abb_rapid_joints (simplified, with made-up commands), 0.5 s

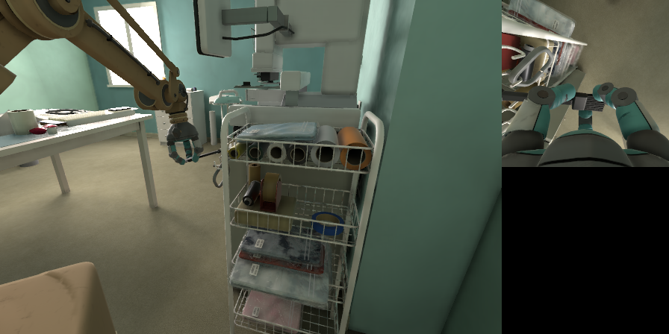R joints 36 54 118 -11 97 -79, 544 -425 854, -21 -9 -97, 72 66 -22, 32, tips 0 -27 119, 20 12 119, -26 15 120. Torso joints 13. Camera -250 -277 1121, 84 -41 -36, -44 -90 0
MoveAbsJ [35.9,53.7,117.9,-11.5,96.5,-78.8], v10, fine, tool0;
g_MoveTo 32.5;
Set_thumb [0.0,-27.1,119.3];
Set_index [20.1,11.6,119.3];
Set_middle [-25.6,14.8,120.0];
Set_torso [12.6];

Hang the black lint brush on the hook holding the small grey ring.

MoveAbsJ [36.0,55.0,119.7,-11.5,96.5,-78.9], v40, fine, tool0;
g_MoveTo 17.8;
Set_thumb [0.0,-22.6,117.3];
Set_index [15.5,8.4,116.6];
Set_middle [-17.9,10.0,116.0];
